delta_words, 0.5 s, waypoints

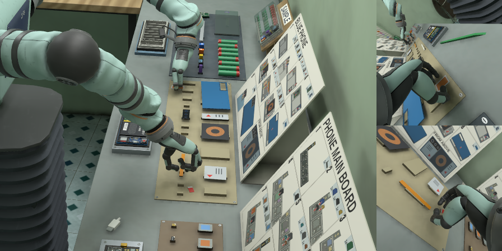R 28 827 1168, 0 100 0, 100 0 -5, 4, tips 15 27 91, 15 52 91, 5 36 63. L 13 848 1623, 0 100 0, 10 0 100, 15, tips 14 -20 91, 14 -59 91, 5 -37 62. Base. Camera 853, 3 52 86, 100 -5 0

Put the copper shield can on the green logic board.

R right 0 open 1t500500500i499500500m500500499 L down 6 tipaway 0 close 4t500496500i500503501m500500501 B500500500
